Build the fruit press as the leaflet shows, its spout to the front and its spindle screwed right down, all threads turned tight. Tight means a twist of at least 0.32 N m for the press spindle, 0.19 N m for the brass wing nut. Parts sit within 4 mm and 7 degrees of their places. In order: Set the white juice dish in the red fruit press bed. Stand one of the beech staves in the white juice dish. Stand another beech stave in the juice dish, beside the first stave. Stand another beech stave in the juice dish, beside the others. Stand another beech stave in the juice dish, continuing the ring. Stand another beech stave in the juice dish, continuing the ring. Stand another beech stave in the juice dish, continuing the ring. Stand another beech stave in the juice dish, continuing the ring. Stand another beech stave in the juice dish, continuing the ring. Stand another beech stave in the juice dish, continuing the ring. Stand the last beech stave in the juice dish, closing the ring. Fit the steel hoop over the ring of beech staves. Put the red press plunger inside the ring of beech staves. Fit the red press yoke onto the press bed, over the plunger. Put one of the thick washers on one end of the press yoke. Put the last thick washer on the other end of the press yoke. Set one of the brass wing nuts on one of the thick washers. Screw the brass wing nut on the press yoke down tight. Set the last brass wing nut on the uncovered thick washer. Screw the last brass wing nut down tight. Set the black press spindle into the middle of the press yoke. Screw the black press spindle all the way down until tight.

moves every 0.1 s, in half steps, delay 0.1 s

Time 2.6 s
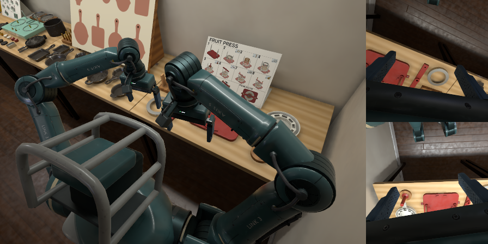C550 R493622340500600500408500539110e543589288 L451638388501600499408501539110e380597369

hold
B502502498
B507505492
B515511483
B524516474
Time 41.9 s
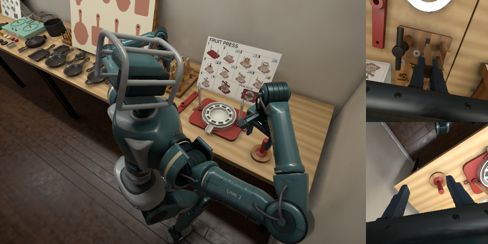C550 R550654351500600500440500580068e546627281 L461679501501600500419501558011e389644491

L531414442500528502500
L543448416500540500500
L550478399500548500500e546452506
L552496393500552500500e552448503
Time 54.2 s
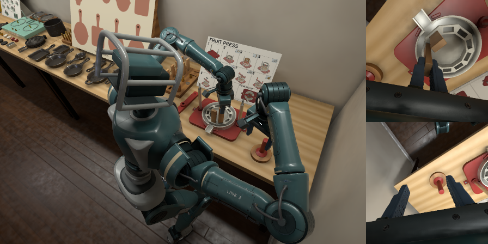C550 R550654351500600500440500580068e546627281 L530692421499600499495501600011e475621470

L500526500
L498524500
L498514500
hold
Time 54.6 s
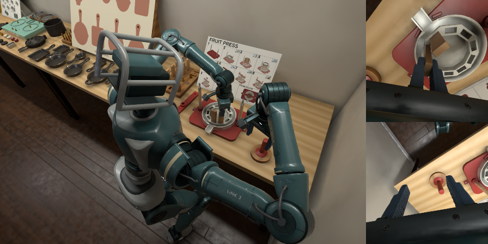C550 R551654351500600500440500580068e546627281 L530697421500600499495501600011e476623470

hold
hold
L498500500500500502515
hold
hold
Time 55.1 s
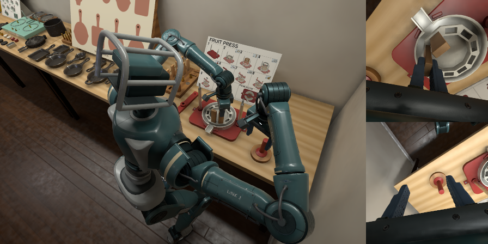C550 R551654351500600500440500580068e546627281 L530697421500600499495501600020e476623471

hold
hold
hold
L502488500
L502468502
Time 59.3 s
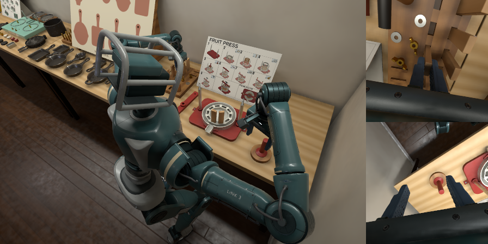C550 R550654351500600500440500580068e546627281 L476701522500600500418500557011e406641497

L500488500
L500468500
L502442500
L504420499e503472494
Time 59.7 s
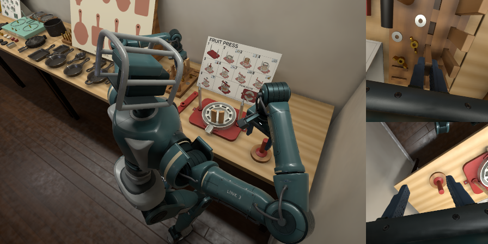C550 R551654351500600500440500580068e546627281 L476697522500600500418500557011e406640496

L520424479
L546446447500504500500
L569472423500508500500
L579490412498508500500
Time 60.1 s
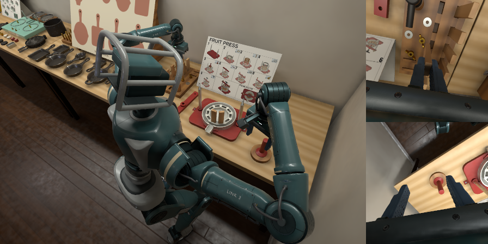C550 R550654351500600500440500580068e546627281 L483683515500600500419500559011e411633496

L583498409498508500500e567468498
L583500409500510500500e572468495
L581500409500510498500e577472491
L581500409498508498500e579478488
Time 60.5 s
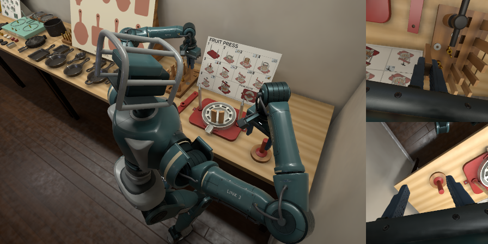C550 R551654351500600500440500580068e546627281 L500682496499600500423499564011e427627495

L580500407498508498500e583476480
L576500402500510500500
L569500400500510500500
L563500395500508498500
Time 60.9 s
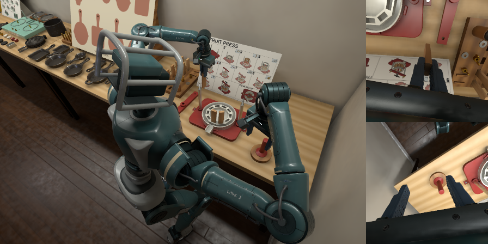C550 R551654351500600500440500580068e546627281 L516683476499600500428499569011e445623490

L557502396500508498500
L550506399498508500500e572488460
L543508406498508500500
L535510417500506498500
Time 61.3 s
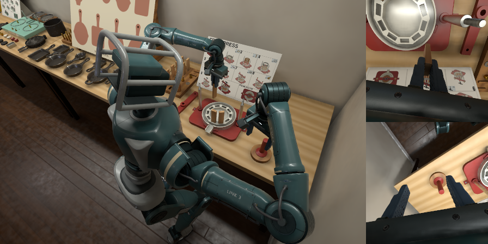C550 R551654351500600500440500580068e546627281 L528683454499600500432500573011e460621482

L530514424500506498500
L527516426500506500500
L526518425500506500500
L524518423500506500500e546500457
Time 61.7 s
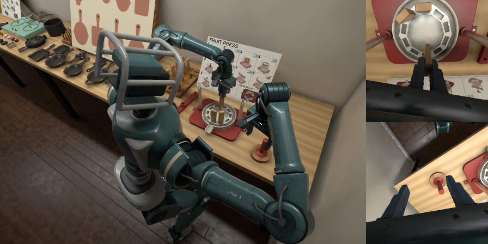C550 R550654351500600500440500580068e546627281 L534686438500600500435500576011e471621474

L522518433498506500500e540500460
L518514446
L510510467
L505504485500502498500
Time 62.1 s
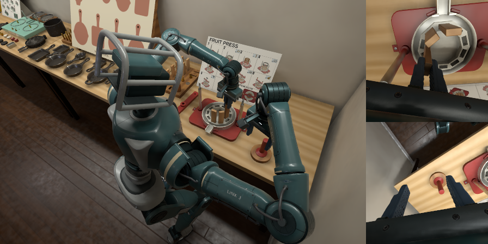C550 R551654351500600500440500580068e546627281 L538690425499600500437500578011e478622467

hold
hold
hold
L500502500500498502500
L500504500498498502500
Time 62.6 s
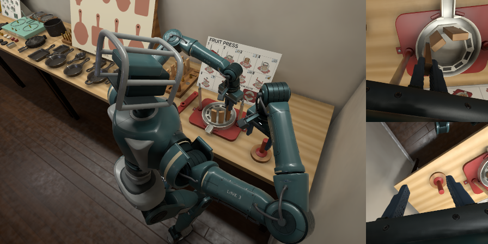C550 R551654351500600500440500580068e546627281 L538690424500600500438500578011e479622467

L500510500
L500514502
L500518502
L500520500
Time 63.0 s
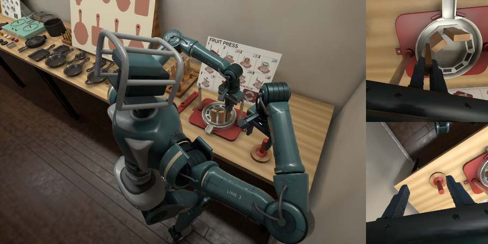C550 R550654351500600500440500580068e546627281 L538693424500600499437501578011e479623468

L500522500
L500520500
L500512500
hold
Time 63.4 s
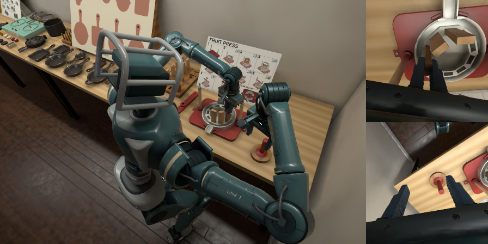C550 R551654351500600500440500580068e546627281 L538697424500600499437501578011e480625468

hold
L500502500500500502515
hold
L500502500500500500500
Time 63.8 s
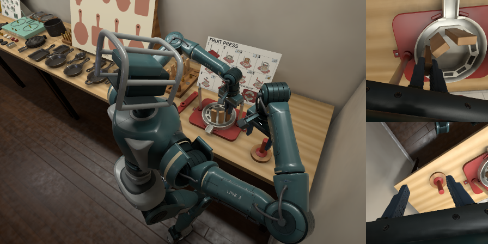C550 R551654351500600500440500580068e546627281 L538697424499600499437500578020e480625468

L500500500
hold
hold
L500488500
L500468502
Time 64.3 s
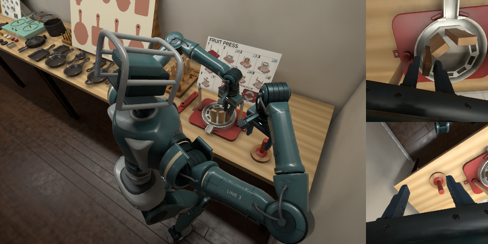C550 R551654351500600500440500580068e546627281 L538697424499600499437500578026e480625468

L491458519500498500500
L474460546500496500500
L454470573500494500500
L441478589500494500500e422484559
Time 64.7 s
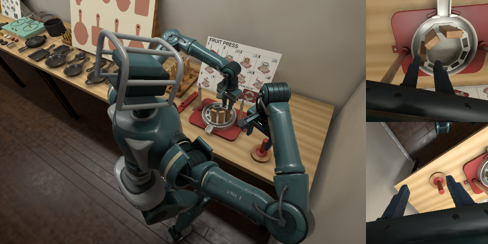C550 R551654351500600500440500580068e546627281 L535689430500600499436501577026e472621474

L436486596500492500500e414490560
L434488598500492500500e409498557
L430494595500492502500e410506551
L426496595502492502500e404510546
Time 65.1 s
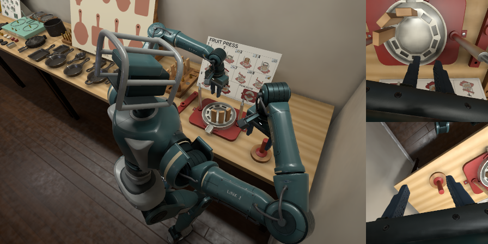C550 R550654351500600500440500580068e546627281 L521686450500600499432501573026e453621486

L423498592502492500500e401514541
L419498587500492500500e398518535
L418500585500492502500e398522526
L414500584502490502500e397528520
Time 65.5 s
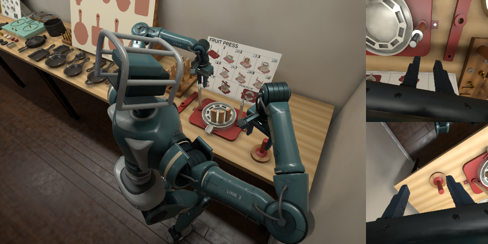C550 R550654351500600500440500580068e546627281 L505685469501600499428501569026e431625494

L410502582502490502500e396534514
L411500576500492500500e397538506
L410504571500492500500e403540499
L418506563502492502500
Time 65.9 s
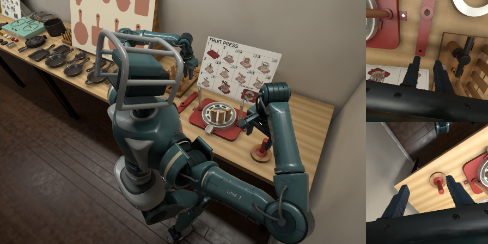C550 R551654351500600500440500580068e546627281 L486685486501600499423501564026e409633495

L425510554502494502503
L431512545502496502500
L433512543500494500500
L436514539500494500500
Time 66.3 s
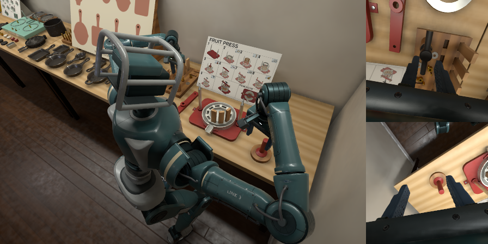C550 R550654351500600500440500580068e546627281 L471688497500600500421500561029e394642493

L434516541502494502500
L434518539502496502500
L441516534500496500500
L452512528500496500500
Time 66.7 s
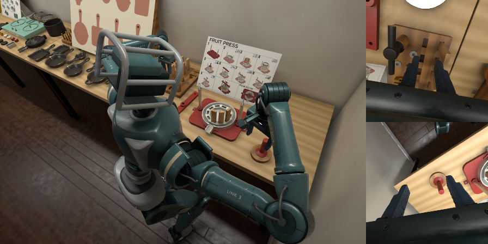C550 R551654351500600500440500580068e546627281 L457691505500600500418500558029e384651488

L471508517
L486504508
hold
hold
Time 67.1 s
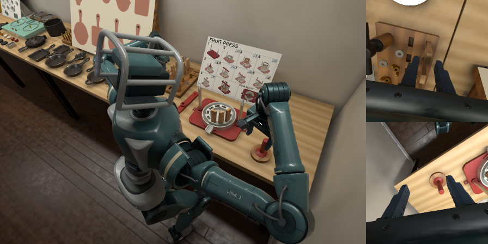C550 R551654351500600500440500580068e546627281 L451692508500600500418500557029e381653487

hold
L500516498
L500534498500498500500
L498542498
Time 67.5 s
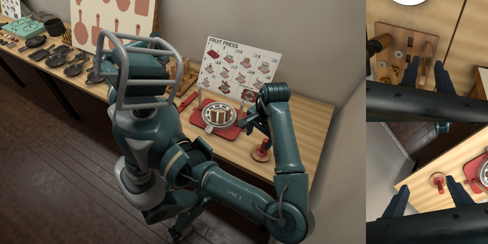C550 R551654351500600500440500580068e546627281 L451696508500600500417500556029e381654487

L498536500500498500471
L498522500
hold
hold
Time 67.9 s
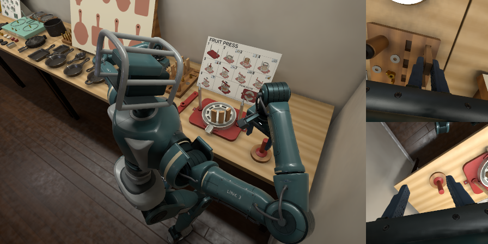C550 R550654351500600500440500580068e546627281 L451701508500600500417500555012e380655486

hold
hold
L500496500
L500478500
L500454500
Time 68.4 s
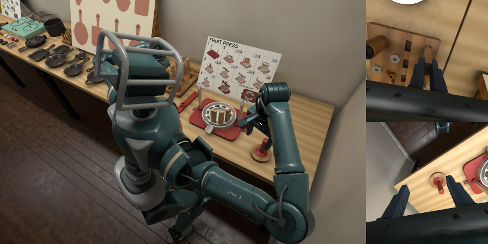C550 R550654351500600500440500580068e546627281 L451699508500600500417500555011e380655486

L502428500
L502410500
L507392497
L514388492500498502500
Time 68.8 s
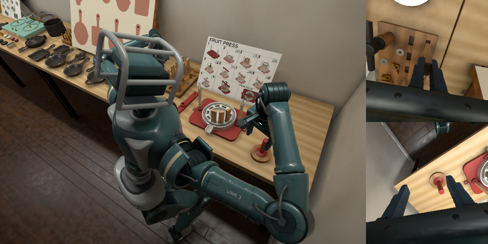C550 R551654351500600500440500580068e546627281 L451684508500600500417500556011e383650488

L541404475500496502500e547436519
L572428458500494500500
L595458448500492500500
L604486441500490500500
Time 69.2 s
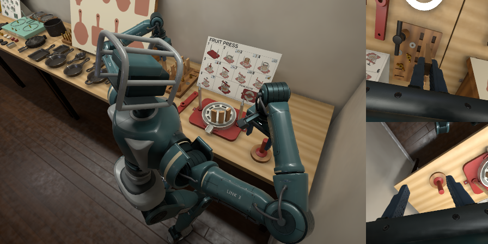C550 R551654351500600500440500580068e546627281 L462665501500600500415500553011e395636492

L607500438500490498500
L609502436500490498500e591442504
L609502436498492498500e594446498
L607502436498492498500e599452491
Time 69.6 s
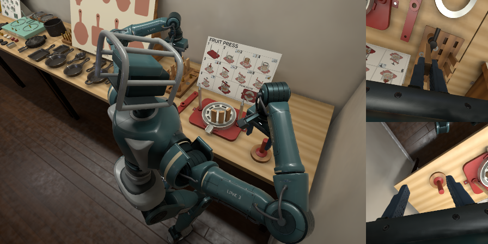C550 R550654351500600500440500580068e546627281 L487665487499600500411499546011e414624493

L605502433500490498500e602460486
L602502429500490498500e604464478
L599502422500490498500e603470472
L596502420500490498500e600476465
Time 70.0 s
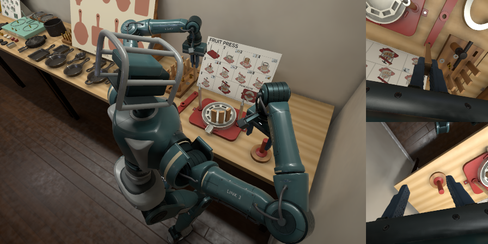C550 R550654351500600500440500580068e546627281 L506665474499600500409499540011e436616489

L588508418498490498500e594482462
L581518419498492498500e588490461
L567528431500494498500e573496464
L553534440500494498500
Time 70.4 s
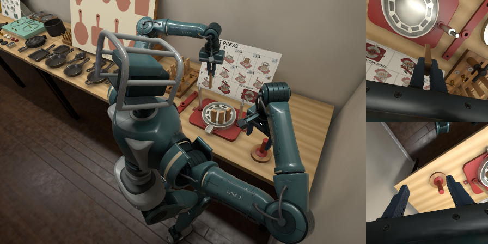C550 R551654351500600500440500580068e546627281 L525668455499600500406499534011e455613480

L544540445500494498500
L542546447
L540552446500496500500
L540552448498494500500
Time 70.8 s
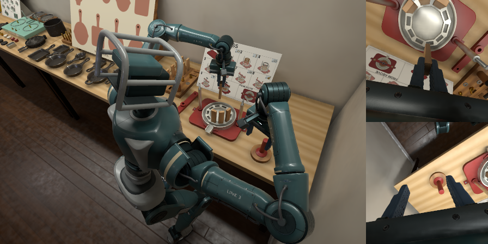C550 R551654351500600500440500580068e546627281 L534678444499600500405499530011e467616475

L539552450498494498500
L537550452500496498500e545516465
L530542459
L522530467500498500500
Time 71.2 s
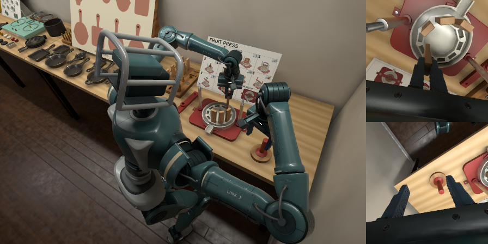C550 R551654351500600500440500580068e546627281 L542688433499600500404499527011e477620468

L513516484
L505506495
hold
hold
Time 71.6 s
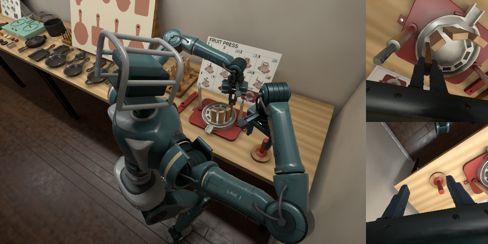C550 R551654351500600500440500580068e546627281 L544690431499600500404499527011e479621466

L500502502
L498504502498498500500
L498508500
L498512500
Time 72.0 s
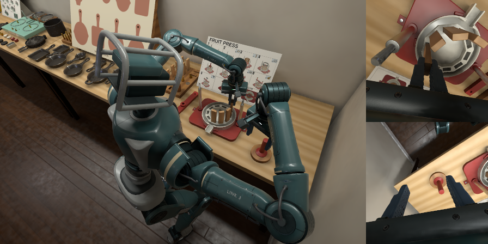C550 R551654351500600500440500580068e546627281 L543691431500600499403500526011e479622467

L500518500
L500522502
L500524502
L500520500
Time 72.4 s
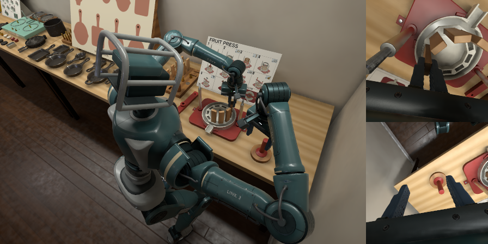C550 R551654351500600500440500580068e546627281 L544695431500600499403500526011e479624468

L498512500
L498506500
hold
hold
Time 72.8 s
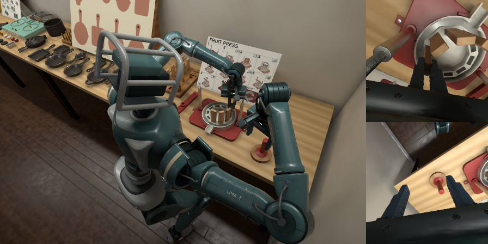C550 R550654351500600500440500580068e546627281 L544696431500600499403500526011e479624468

L498504500500500500515
hold
hold
hold
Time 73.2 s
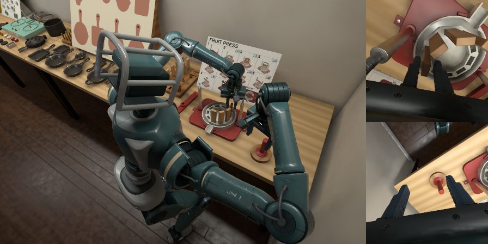C550 R550654351500600500440500580068e546627281 L543697431500600499403501526026e479624468

L502488500
L502468500
L493458517500488500500
L476464544500466500500
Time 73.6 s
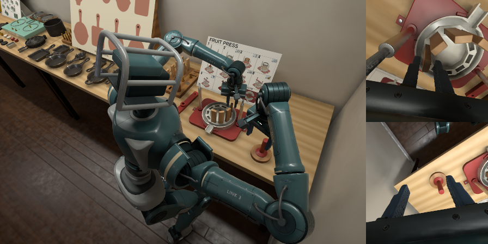C550 R551654351500600500440500580068e546627281 L543692432500600499403500523026e478622468

L459478572500446500500e444472539
L448492588500432500500e433474545
L445498594500426500500e429480546
L442500595500424500500e427486544
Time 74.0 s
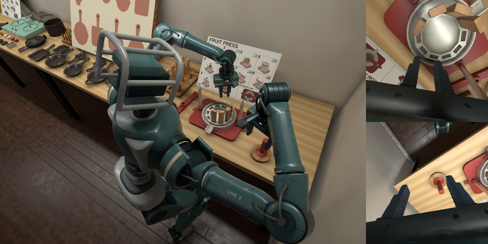C550 R551654351500600500440500580068e546627281 L532689452501600499404500471026e465617477

L442500597500424500500e426488540
L442500597500424500500e429490534
L442500595500424500500e431498532
L442500595502424500500e431516536
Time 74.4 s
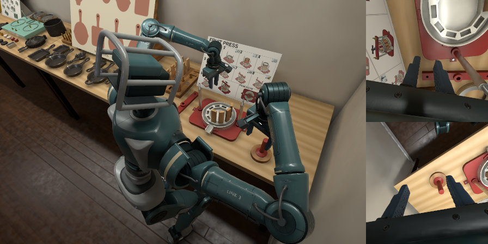C550 R550654351500600500440500580068e546627281 L521689470501600499430500429026e449615485

L442500595502424500500e430530538
L442500595500424502500e433538537
L444500596500424502500e436540531
L442500595500424500500e439534524
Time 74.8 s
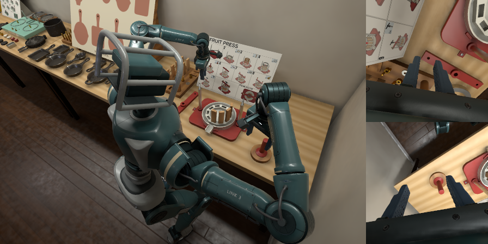C550 R550654351500600500440500580068e546627281 L509689490501600500477500403026e434623493

L442502595502426500503e444526516
L448502588502430500500e453528514
L453506583500434500500e461532513
L456506575500442500500e468524509
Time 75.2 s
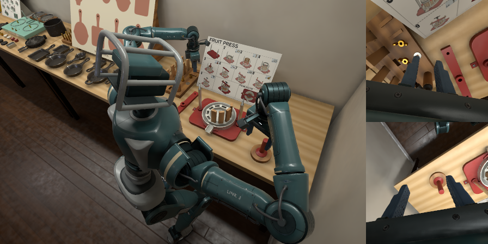C550 R551654351500600500440500580068e546627281 L497689511501600500534499406029e424629496

L457506572502446502500
L459506568502446502500
L460508566500446500500
L460510566500448500500e483524505
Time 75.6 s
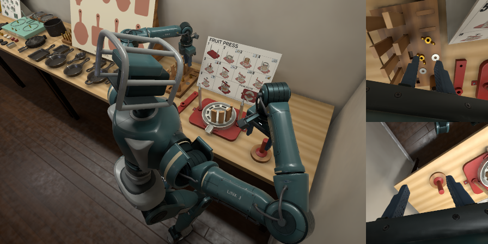C550 R551654351500600500440500580068e546627281 L489691524500600500564500423029e419632497

L465508559502454500500
L474506546502464500500
L483502527500478500500
L492502511
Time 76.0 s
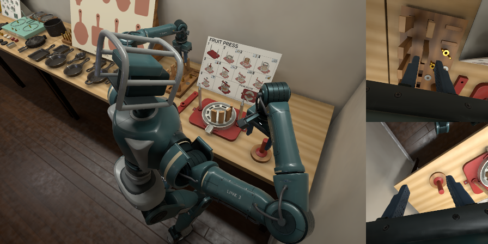C550 R550654351500600500440500580068e546627281 L483692533500600500582500443029e417635497

hold
L502500500502500500500
hold
hold
